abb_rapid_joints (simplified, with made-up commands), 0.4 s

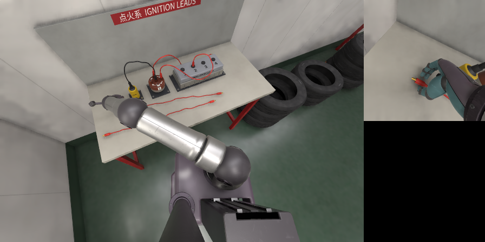R joints -62 81 -13 47 -28 25 80, 507 586 24, -3 15 -99, 99 15 -1, 28, tips 15 25 124, 24 68 125, 7 68 125, -10 40 66, -22 39 60. Torso joints 823. Base. Camera 4 157 837, 43 -1 -90, -2 -100 0
MoveAbsJ [-62.1,81.5,-13.1,47.1,-28.0,25.4,80.4], v10, fine, tool0;
g_MoveTo 28.3;
Set_thumb [14.5,25.1,124.0];
Set_index [23.9,68.3,125.1];
Set_middle [6.6,68.4,125.0];
Set_ring [-10.1,40.4,66.0];
Set_little [-21.5,39.0,59.5];
Set_torso [823.3];
Set_base [0.0,0.0,0.0];

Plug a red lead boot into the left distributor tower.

MoveAbsJ [-62.5,82.8,-14.1,46.4,-28.1,24.6,81.7], v30, fine, tool0;
g_MoveTo 28.4;
Set_thumb [14.6,24.4,124.0];
Set_index [23.8,68.8,125.2];
Set_little [-21.4,39.0,59.8];
Set_base [0.0,0.2,0.0];
